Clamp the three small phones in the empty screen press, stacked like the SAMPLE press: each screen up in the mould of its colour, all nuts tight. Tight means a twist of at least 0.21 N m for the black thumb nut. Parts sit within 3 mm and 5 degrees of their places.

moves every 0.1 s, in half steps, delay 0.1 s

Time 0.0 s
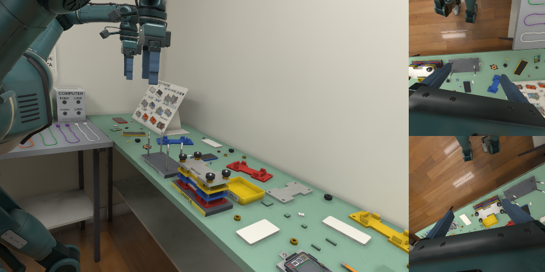C517 R466518418500600499465501594110e449477346 L428525499500600500464500593110e356478519

hold
R500494500 L500494500
R500482500e500482500 L500482500e500482500
R500466500e500464500 L500466500e500464500
R500452500e500454500 L500452500e500454500
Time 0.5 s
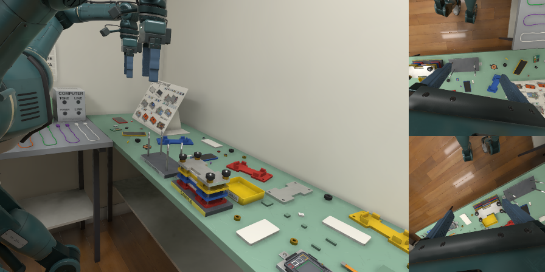C517 R466515418500600499465501594110e449476346 L428522500500600500464500593110e356477519

R500448500e499456503 L500448500e499454498
R500450500e499456503 L500450500e499456498
R500454500e498456501 L500454500e499456498
R500460500e500458500 L500460500e500458500
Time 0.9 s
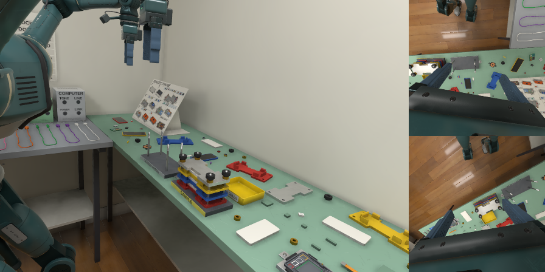C517 R466505418500600499465501594110e449466346 L428512500500600500464500593110e356467519

R500464500e502460499 L500464500e501460502
R500474500e503462497 L500474500e499464504
hold
R500498500 L500498500
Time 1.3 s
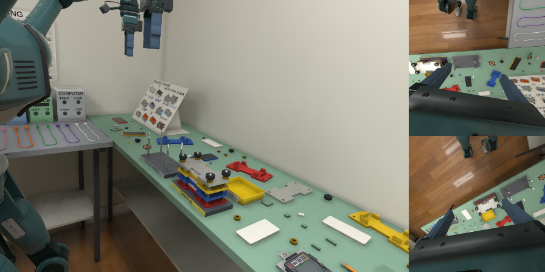C517 R466498418500600499465501594110e449458346 L428505500500600500464500593110e356458519

hold
hold
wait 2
L499498503
L496498508499498498500
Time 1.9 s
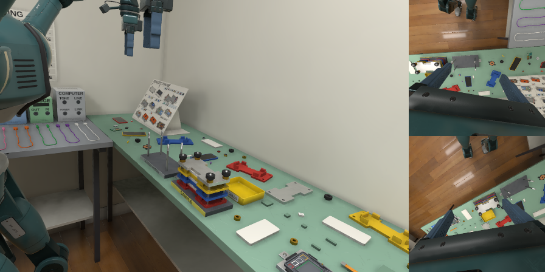C517 R466498418500600499465501594110e449457346 L428505500500600500464500593110e356458519

L492498513499494498500
L485498520499492496500e478504503
L482496527497490497500e470504504
L479496532496490495500e465510508
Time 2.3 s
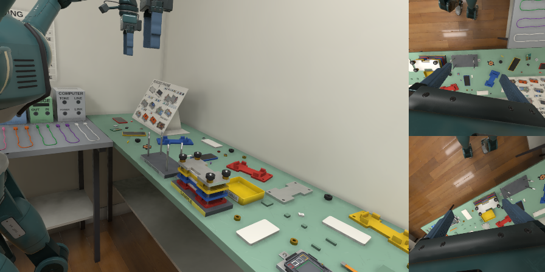C517 R466498418500600499465501594110e449457346 L427504502502600499461501592110e353459520

L476496535496488493500e459514510
L471500539494486494500e453520511
L467502541491484492500e449524513
L463506542491484492500e448532513
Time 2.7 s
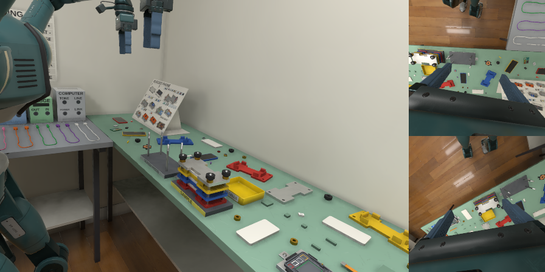C517 R466498418500600499465501594110e449457346 L421504510506600496453507588110e345462522

L463510540489484491500e446538514
L464516537486486490500e446544514
L467522532484488491500e450550515
L468530525482488491500e453558518
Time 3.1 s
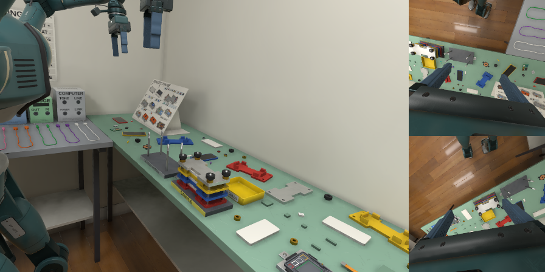C517 R466498418500600499465500594110e449457346 L413507519515598487443520580110e330473526

L475534519480492490500e462564519
L482538510480496490500e468570519
L489542499478498491500e479574520
L499544490478502491500e490574520
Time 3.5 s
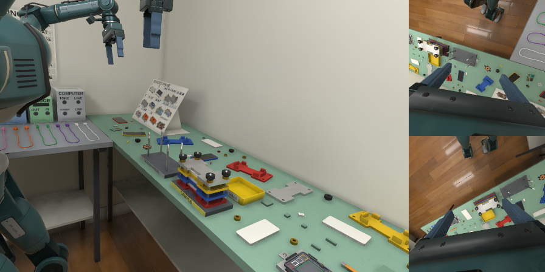C517 R466498418500600499465501594110e449457346 L408513523523594475441534574110e324484530

L508546478478508491500e503578522
L517544469478512492500e518576523
L527540461481514494500e529570524
L532538458484516495500e539564523
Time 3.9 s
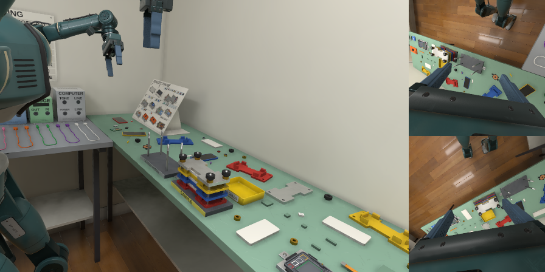C517 R466498418500600499465501594110e449457346 L410522519527587458448550569110e324500534

L539536458488518496500e551562521
Re498498501 L544532462492520496500e559550518
L548530461497520497500e565536516
L553526457502522499500e573524516
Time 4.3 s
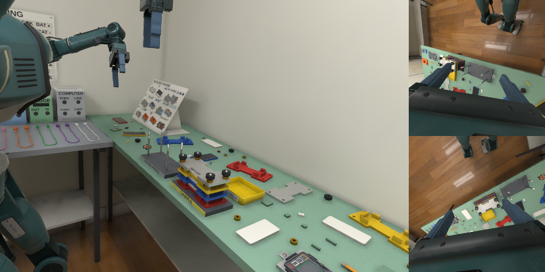C517 R466498418500600499465501594110e449457346 L417530510524582447458558570110e334513538

L551522456506522500500e573514511
L548518454511522501500e578502507
L544516456513522502500e575492504
L539512459515522501500e574478501
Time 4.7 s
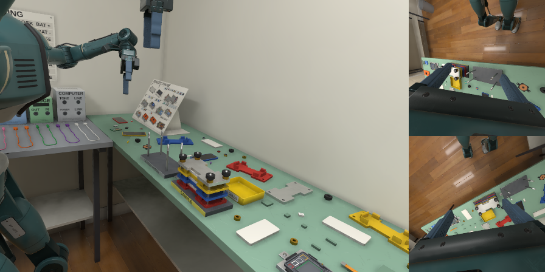C517 R466498418500600499465501594110e449457346 L428535501515584447470555578110e350516540

L536508463520520502500e569472498
Re500498500 L533506466523520501500e565466493
L528504471524518502500e558462491
L527504478526516502500e553458489
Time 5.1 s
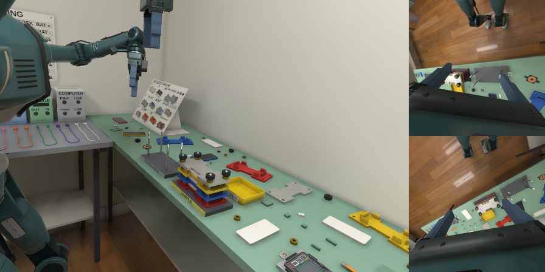C517 R466498418500600499465501594110e449457346 L436537493506590458482543589110e365511540

L525502485526514502500e546454487
L522500490525512500500e541454484
L517498494523510501500e533456485
L514498497523508501500e528458484
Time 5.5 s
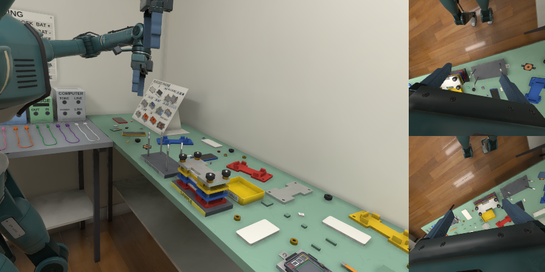C517 R466498418500600499465501594110e449457346 L441538489501597475492525596110e376501537

L513496502523506501500e524458484
L512494504521504499500e518466485
L508494506516504499500e513472487
L506496504513504500500e509472489
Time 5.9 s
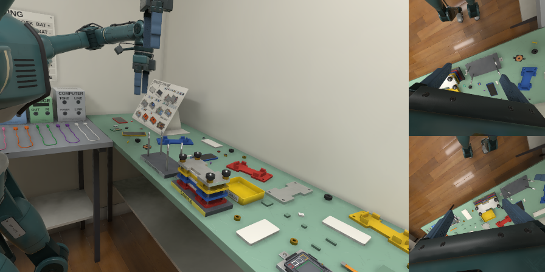C517 R466498418500600499465501594110e449457346 L444537489500600491496509600110e381493533

L504496505511502501500
L503496503508502499500
hold
hold
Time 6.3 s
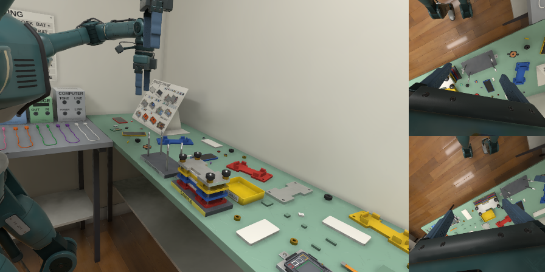C517 R466498418500600499465501594110e449457346 L445536490500600500498500600110e383489531

hold
B503502500
B511507501
B521513502
L504504505 B531519502
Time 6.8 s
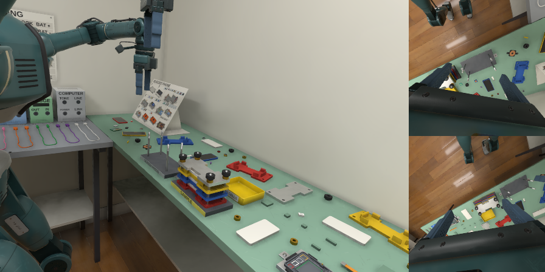C517 R467498419500600500465500594110e450457348 L446536491500600500499500600110e384489533

B539524502
B546528503
B551531504
B556534504
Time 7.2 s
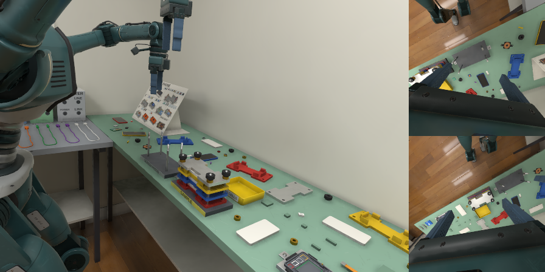C517 R478498434500600499464500593110e462457363 L456536507500600500498500600110e394489548

B558536504
B558536504
B555535504
B552532504
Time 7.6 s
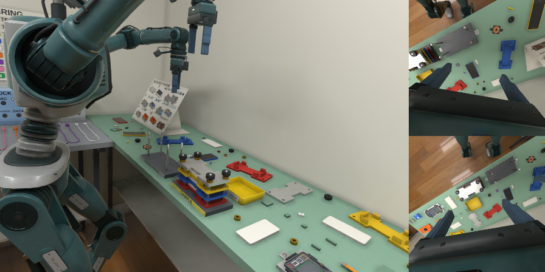C517 R495498459500600499463501593110e479457387 L473536531500600500497500600110e409489571

B547529503
B541525503
B532520502
B523514502
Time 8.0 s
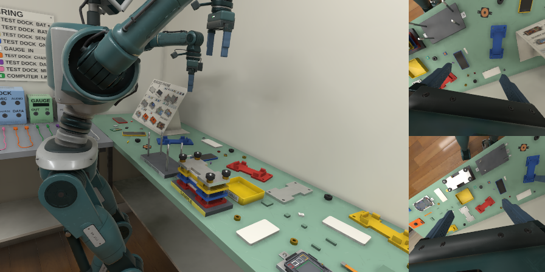C517 R509498479500600499462501592110e494457407 L486536551500600500496500600110e422489590

B513508501
hold
hold
hold
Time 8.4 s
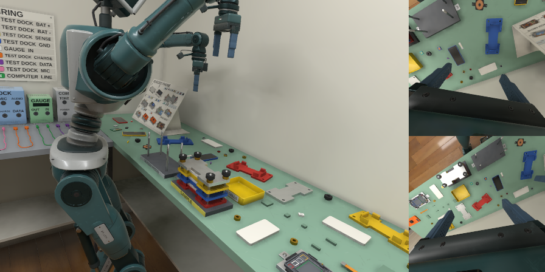C517 R514498486500600499462501592110e499457414 L490536558500600500495500600110e426489597

hold
hold
hold
hold
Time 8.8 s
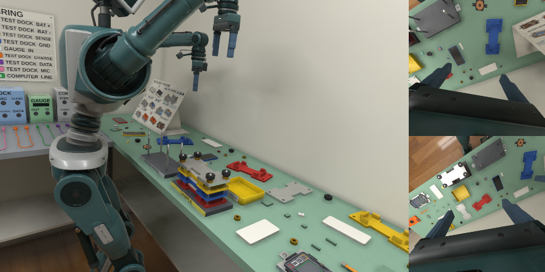C517 R513498485500600499462501592110e499457413 L490536557500600500495500600110e426489596

R508520504500506500460
R518544509500512500460
R530570515500520500460
R536586520500526500468e522522516
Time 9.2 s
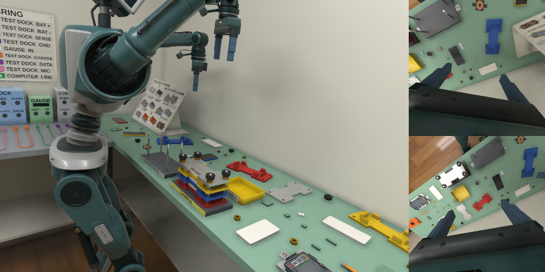C517 R515502486500600499465501594101e500458414 L490536557500600500495500600110e426489596

R539596523500530500500e522524522
R539598523500530500500e525528523
R541602522502530499500e526534527
R543600521502530499500e527536529
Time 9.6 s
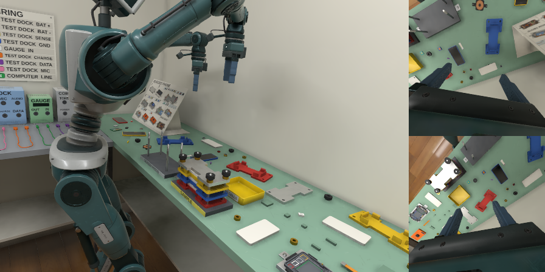C517 R523522491499600499485501599069e505463418 L490536557500600500495500600110e426489596

R541598522502530499500e526538533
R541598522500530500500e525540536
R542600524499530498500e524546540
R544600523501530497500e522548539
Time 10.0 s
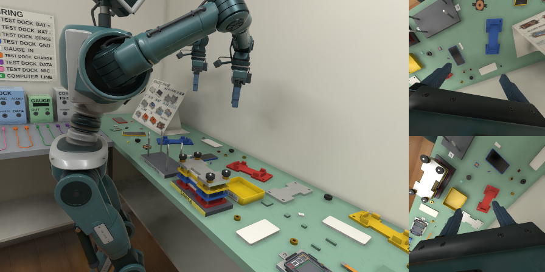C517 R532543495499600499508501600069e511472425 L490536557500600500495500600110e426489596

R543602521502530499500e520554542
R541598522502530499500e518560540
R542598524502530499500e520576535
R542600524502530499500e517580539
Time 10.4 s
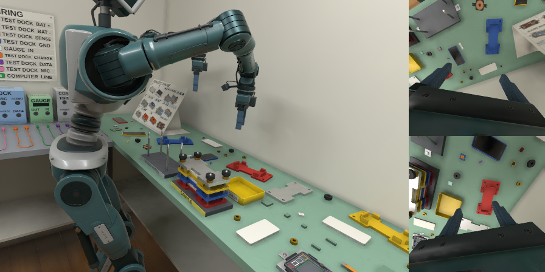C517 R540565500499600500530501596069e515483434 L490536557500600500495500600110e426489596

R541600522502530499500e512582542
R541598522499530498500e503586541
R541592522499528498500e496590539
R536586520502526499500
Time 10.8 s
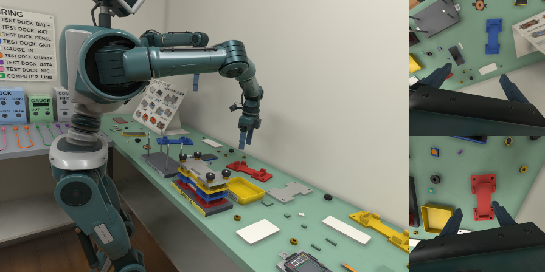C517 R549586505499600500550501587069e518501443 L490536557500600500495500600110e426489596

R523566513502518499500
R513544506501508497500
R506520504
hold
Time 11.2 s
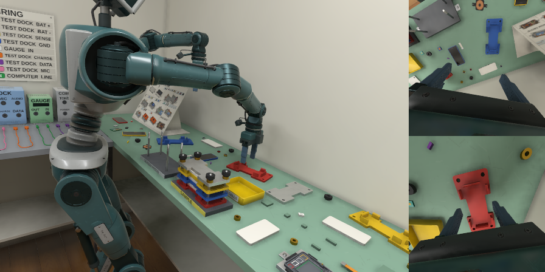C517 R554601507500600500561500579069e516515450 L490536557500600500495500600110e426489596

R500500500500500500500
hold
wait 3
R497512499
R496526495500502500500
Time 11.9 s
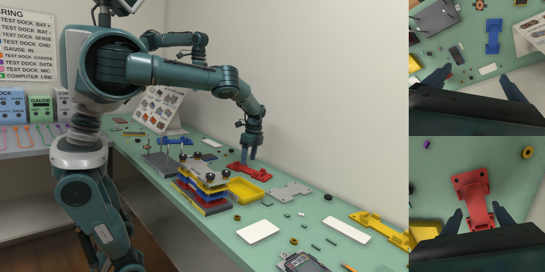C517 R554602507500600500561500579069e516516450 L490536557500600500495500600110e426489596

R497534497
R499534498
R498530501
R500524500
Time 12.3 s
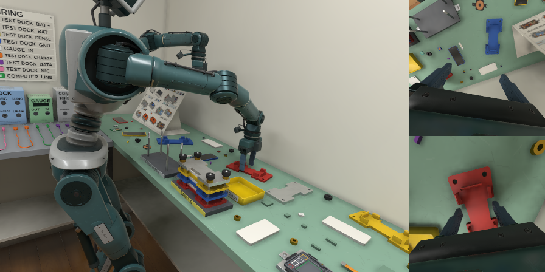C517 R554608507500600500562500579069e515520451 L490536557500600500495500600110e426489596

R500514500
hold
hold
R500500500500500500460
R500500500500500500460
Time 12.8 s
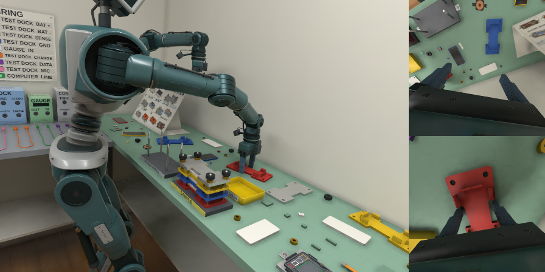C517 R554611507500600500562500579069e515522452 L490536557500600500495500600110e426489596

R500500500500500500460
R500500500500500500460
R500500500500500500490
R500500500500500500490
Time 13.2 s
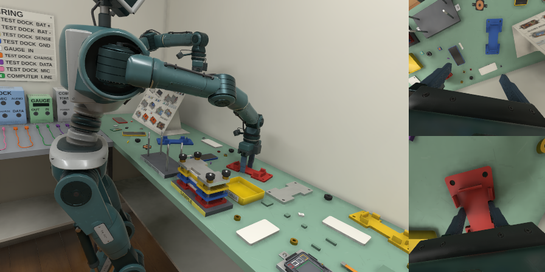C517 R554611507500600500562500579052e515522452 L490536557500600500495500600110e426489596

R500500500500500500490
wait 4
R498480501
R492458501
R467444503500504500500
R436444505500506500500
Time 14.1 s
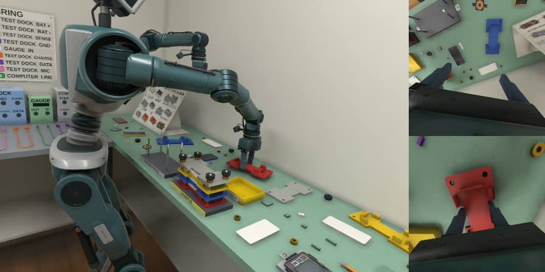C517 R553605507500600500562500578052e516519450 L490536557500600500495500600110e426489596

R415448505500508500500
R405456506499508503500e500432487
R399460506499510503500
R397460507499510503500
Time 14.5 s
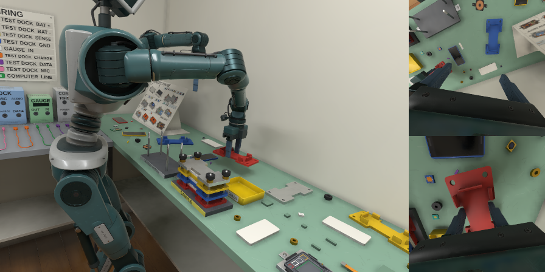C517 R535595508500600500566500575052e518504445 L490536557500600500495500600110e426489596

R397460507501510502500
R399460506500510500500
R398460509500510500500
R399460508499508503500e476450523
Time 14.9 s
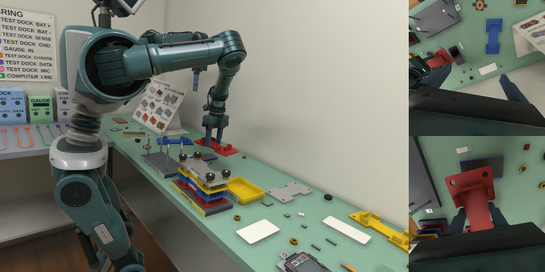C517 R513587510501600500572499569052e515492446 L490536557500600500495500600110e426489596

R399462508499508503500
R399462506500510500500
R405464506500510500500
R416466507500508500500
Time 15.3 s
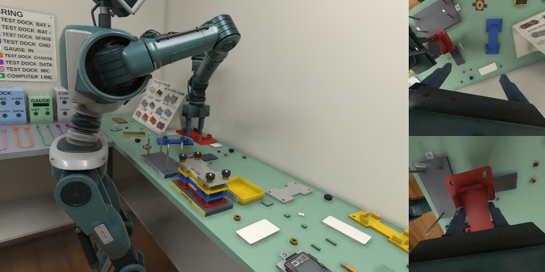C517 R492579512500600500577499564052e510482451 L490536557500600500495500600110e426489596

R436474505
R458484501499504503500
R479492501
R494496502500500500500
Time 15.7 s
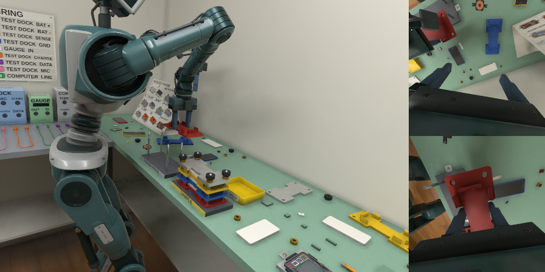C517 R480574513500600500579500561052e505477455 L490536557500600500495500600110e426489596

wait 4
R500500500
hold
hold
R489500491
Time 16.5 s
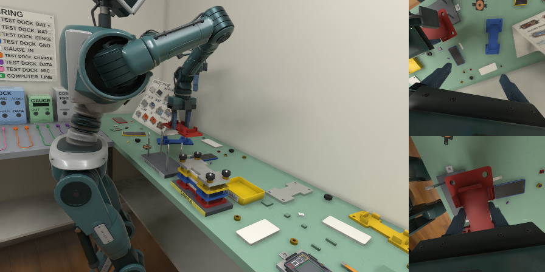C517 R480574513500600500579500562052e505477456 L490536557500600500495500600110e426489596

R474502479
R459506467
R448508458
R447506456
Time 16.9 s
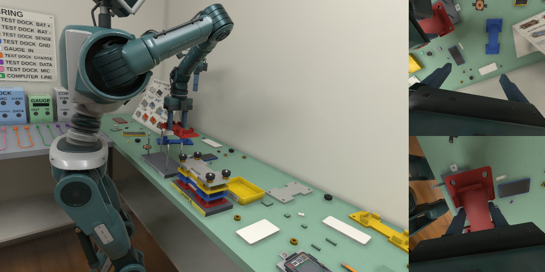C517 R475574509500600500579500562052e504475456 L490536557500600500495500600110e426489596

R451506460e480478509
R466510473498502501500
R482512485
R494508496
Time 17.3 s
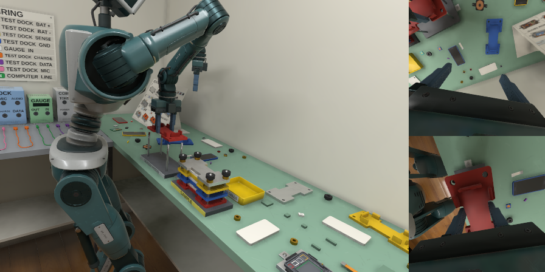C517 R465576501500600500579500561052e500471457 L490536557500600500495500600110e426489596

hold
hold
hold
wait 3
R502504499
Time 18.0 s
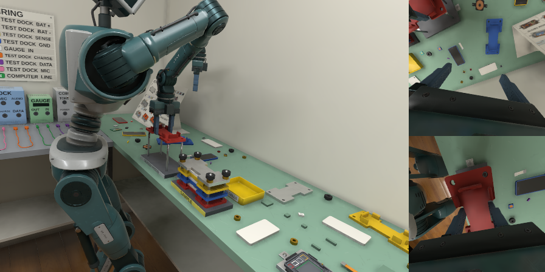C517 R464577501500600500579500561052e500471458 L490536557500600500495500600110e426489596

R503510501502500499500
R501514502
R500516500
R500516500
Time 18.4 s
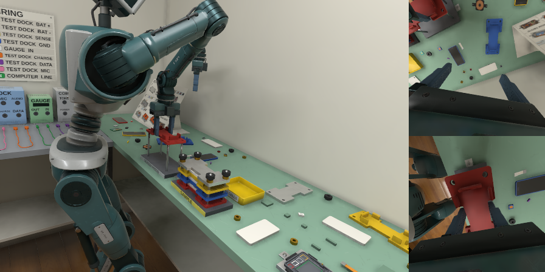C517 R465579501500600501579500561052e500472459 L490536557500600500495500600110e426489596

R500514500
R500508500
hold
hold
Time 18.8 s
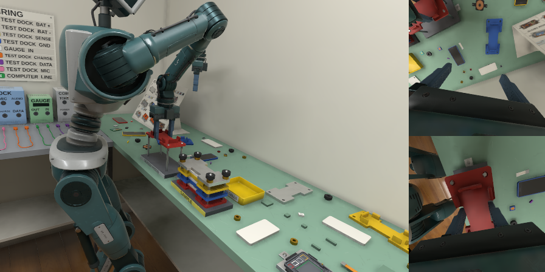C517 R465582501500600501579500561052e500474461 L490536557500600500495500600110e426489596

R500518500
R500538500e508530516
R500552500e522558516
R500556500e532574508
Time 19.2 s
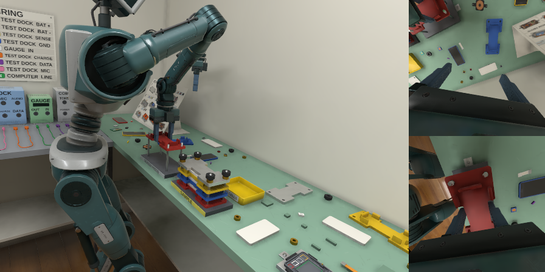C517 R465586501500600501579500561052e500477463 L490536557500600500495500600110e426489596

R500558500e526574508
R499558498e523574505
R500554500e520574502
R500546500e518566496
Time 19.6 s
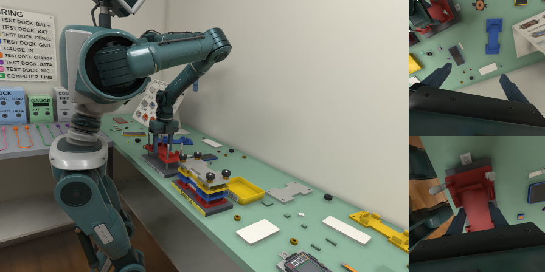C517 R465598501500600501579500561052e506492464 L490536557500600500495500600110e426489596

R502532499e509544497
R500520500
R500508500
hold
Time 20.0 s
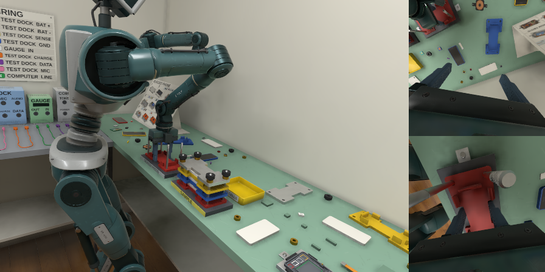C517 R465606501500600501579499561052e509502464 L490536557500600500495500600110e426489596

R500500500
hold
hold
R500502500500500500513
hold
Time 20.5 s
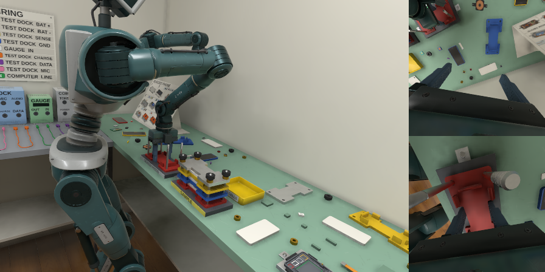C517 R465606501501600501579499561052e508502464 L490536557500600500495500600110e426489596

hold
hold
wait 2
R500478500 L483510512500492500464
R500452500 L465520527500480500500
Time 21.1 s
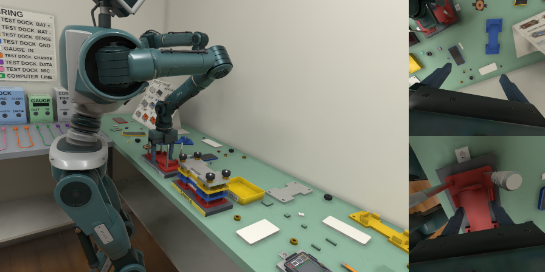C517 R465606501500600501579499561065e509502464 L490536557500600500495500600110e425489597

R504424494 L439532546500468500500
R511408488 L423542560500460500500
R526402477 L410550570500452500500
R537408465 L405554574500448500500
